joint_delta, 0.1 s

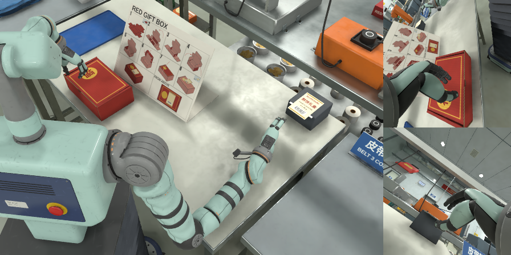R joints -8 16 36 94 -11 14 32, 404 -599 890, 82 -39 -41, 32 -28 91, 40, tips 13 13 104, 18 65 105, 3 66 105. L joints 60 40 -34 88 114 -109 -6, 520 138 954, 2 21 -98, -5 98 21, 30, tips 13 -18 104, 18 -61 106, 4 -61 105. Torso joints 255. Base. Camera -406 -412 1870, 62 8 -78, 12 -99 -1

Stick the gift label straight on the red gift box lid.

R544533501429497519494499t500500500i500500500m500500500 L500500500499500500500499t500500500i500500500m500500500 B500500500
